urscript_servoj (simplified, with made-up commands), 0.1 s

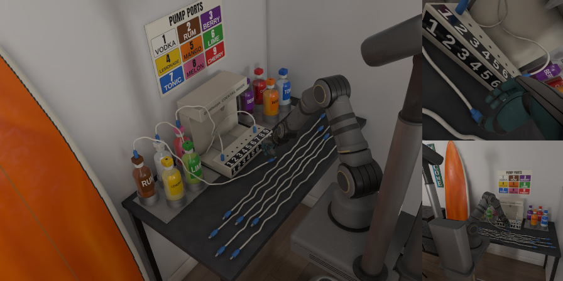R joints 35 37 11 114 14 -8 -31, 492 -185 45, -2 -9 -100, 97 -24 0, 24, tips 13 21 104, 20 57 105, 5 57 105. Torso joints 577. Base. Camera -172 797 1072, 56 -55 -62, -75 -65 -11
servoj([0.6102, 0.6513, 0.1882, 1.9870, 0.2451, -0.1383, -0.5356])
rq_move(179)
set_thumb([0.013, 0.021, 0.104])
set_index([0.020, 0.057, 0.105])
set_middle([0.005, 0.057, 0.105])
set_torso([0.577])
set_base([0.000, 0.000, 0.0000])

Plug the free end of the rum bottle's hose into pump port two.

servoj([0.6301, 0.7544, 0.2081, 1.9585, 0.2164, -0.2115, -0.5344])
rq_move(180)
set_thumb([0.012, 0.022, 0.104])
set_middle([0.005, 0.057, 0.106])
set_base([0.000, 0.000, -0.0001])
